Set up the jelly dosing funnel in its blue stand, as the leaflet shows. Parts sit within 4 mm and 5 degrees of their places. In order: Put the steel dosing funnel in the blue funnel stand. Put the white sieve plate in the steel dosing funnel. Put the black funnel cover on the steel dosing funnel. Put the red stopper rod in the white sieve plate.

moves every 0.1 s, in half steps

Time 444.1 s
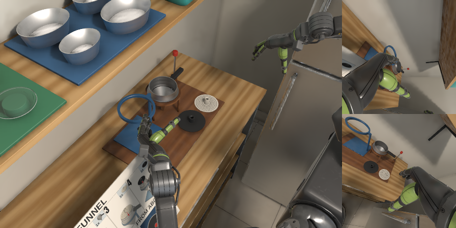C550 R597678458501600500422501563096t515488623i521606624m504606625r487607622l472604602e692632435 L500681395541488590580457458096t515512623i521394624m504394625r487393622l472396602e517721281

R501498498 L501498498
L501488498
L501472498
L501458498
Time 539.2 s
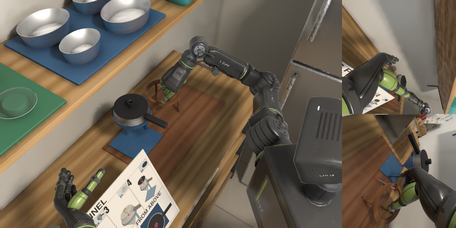C550 R509719461476592531445514418066t515491624i515599626m506544574r490540566l479539559e598701453 L454668341522489597587457475096t515512623i521394624m504394625r487393622l472396602e521706254

R475498521501502497500t500515501
R462500532500502496500t500513500
R456500537499502494500t500512500i500491500
R452500539499502494500t500513500i500487500
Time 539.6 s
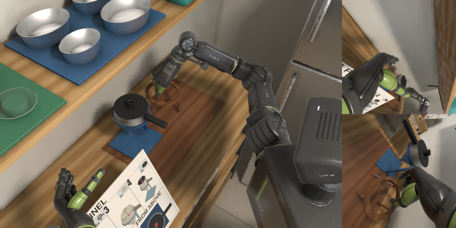C550 R500719468481593531444515419042t515508624i515586626m506544574r490540566l479539560e590695456 L453668341522489597587457475096t515512623i521394624m504394625r487393622l472396602e521706254

R451500537500502496500t500512500i500487500
R450500529500502496500t500504500i500498500r500500499
R448502521502502495500t500498500i500499500r499500500
R446504509502502495500t500502500i500498500
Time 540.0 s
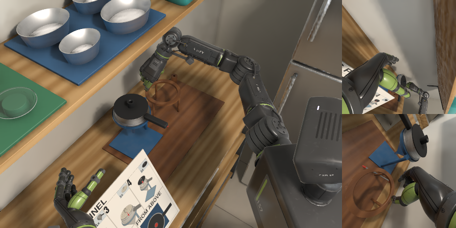C550 R489721474485594531444518419032t515514625i515578625m506544574r490540566l479539559e577687458 L454668341522489597587457475096t515512623i521394624m504394625r487393622l472396602e521706254

R448506499502502495500
R449506492500502496500t500501500i500499500
R449508487500502496500t500505499i500494499m500500499r500500499l500500499
R450508484500500496500t500501500i500499500m501500500r501500500l501500500
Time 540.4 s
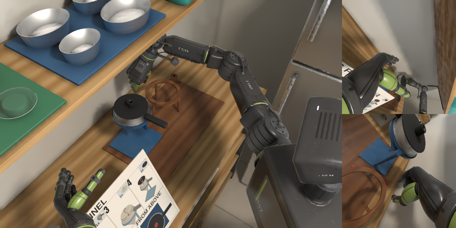C550 R477723473490595531444520420025t515518624i516574625m506544574r490540566l479539559e565680457 L454668341522489597587457475096t515512623i521394624m504394625r487393622l472396602e521706254

R452510484499500494500t500506499i500495499m500500499r501500499l500500499
R455514486500502496500t500499500i500502500m500500501r500500501l500500501
R463522487501502497500
R478530491501500497500
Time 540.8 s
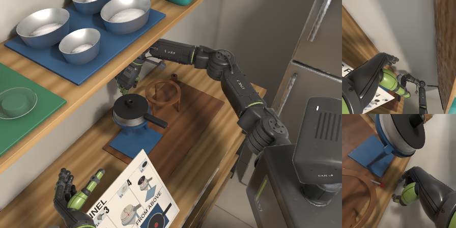C550 R467728470494595531444522420025t515519624i516575625m506544574r490540566l478539560e553676454 L453668341522489597587457475096t515512623i521394624m504394625r487393622l472396602e521706254

R490536494e482496491
R498538496
R502536499
R504540498
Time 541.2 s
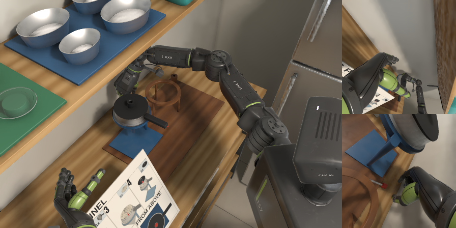C550 R467737470494595531444523420026t515518624i516575625m506544575r490540567l478539560e551677453 L454668341522489597587457475096t515512623i521394624m504394625r487393622l472396602e521706254

R503540496
R504538498
R504538498
R503536496
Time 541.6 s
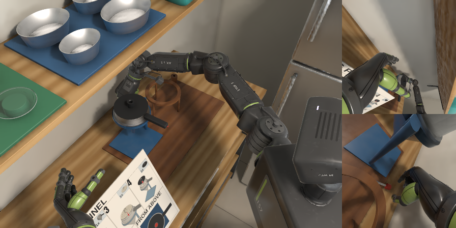C550 R467747470495595531444523420026t515518624i516575625m506544575r490540567l478539560e550679452 L453668341522489597587457475096t515512623i521394624m504394625r487393622l472396602e521706254

R503530496
R504518498
R504506498
hold
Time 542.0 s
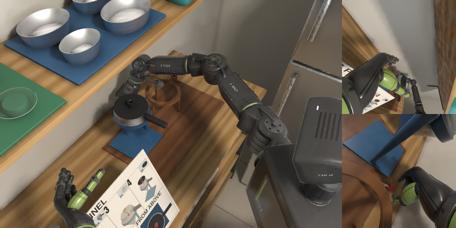C550 R467751470494595531444523420026t515518624i516575625m506544575r490540567l478539560e549680452 L454668341522489597587457475096t515512623i521394624m504394625r487393622l472396602e521706254

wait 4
R503494496
hold
hold
R503502496498496501500t500502500i500499500
